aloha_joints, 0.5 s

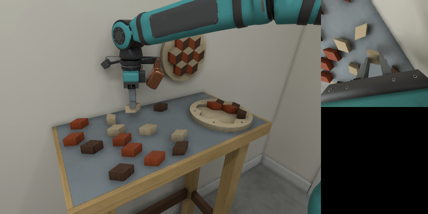R joints -37 2 102 0 76 139, 549 365 66, 0 0 -100, 98 -21 0, 29. Camera -51 461 342, 85 -28 -44, -30 -95 2
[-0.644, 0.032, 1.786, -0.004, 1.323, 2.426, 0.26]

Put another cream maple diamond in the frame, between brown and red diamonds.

[-0.494, -0.121, 1.916, -0.002, 1.346, 2.293, 0.21]
